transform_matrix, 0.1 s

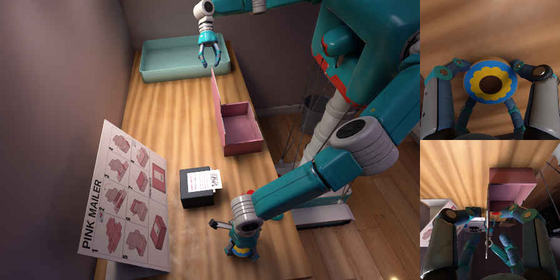R 547 -176 236, -3 64 -77, -73 51 45, 49, tips 0 -31 124, 32 0 123, 0 32 124, -32 0 123. L 522 501 23, -1 0 -100, 45 -89 -1, 74, tips 0 47 123, 45 0 123, 0 -41 123, -42 0 123. Base. Camera 605 751 795, -2 -66 -75, -99 9 -6
right matrix: -0.680 -0.732 -0.029 0.547 -0.577 0.511 0.637 -0.176 -0.452 0.450 -0.770 0.236; gripper: 0.049; thumb: 0.000 -0.031 0.124; index: 0.032 0.000 0.123; middle: 0.000 0.032 0.124; ring: -0.032 0.000 0.123
left matrix: 0.893 0.450 -0.008 0.522 0.450 -0.893 0.004 0.501 -0.005 -0.007 -1.000 0.023; gripper: 0.074; thumb: 0.000 0.047 0.123; index: 0.045 0.000 0.123; middle: 0.000 -0.041 0.123; ring: -0.042 0.000 0.123
base: 0.000 0.000 0.000

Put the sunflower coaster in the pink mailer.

right matrix: -0.680 -0.733 -0.028 0.547 -0.577 0.511 0.637 -0.176 -0.452 0.449 -0.770 0.237; gripper: 0.050; ring: -0.031 0.000 0.123
left matrix: 0.893 0.451 -0.008 0.522 0.451 -0.893 0.003 0.501 -0.006 -0.006 -1.000 0.034; gripper: 0.059; thumb: 0.000 0.038 0.122; index: 0.027 0.000 0.120; middle: 0.000 -0.023 0.119; ring: -0.025 0.000 0.120
